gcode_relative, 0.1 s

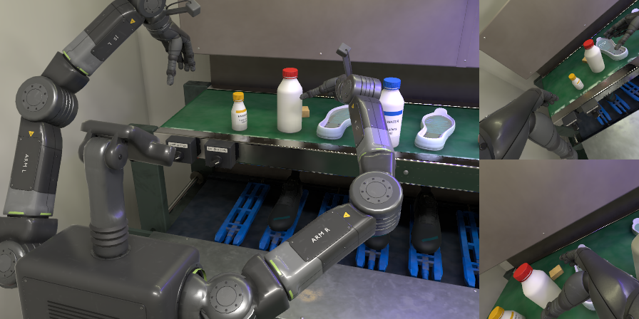R 714 -247 437, 35 85 -39, 92 -38 0, 96, tips 15 -12 123, 21 106 124, 4 106 125, -13 107 122, -28 104 102. L 502 53 530, 0 0 -100, -100 0 0, 96, tips 15 12 123, 21 -106 124, 4 -106 125, -13 -107 122, -28 -104 102. Camera -506 -449 854, 84 30 -45, 32 -95 -4

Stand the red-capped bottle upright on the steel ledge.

T1 G91 G1 X5.3 Y12.6 Z-6.5
T2 G91 G1 X-0.2 Y-0.4 Z0.1
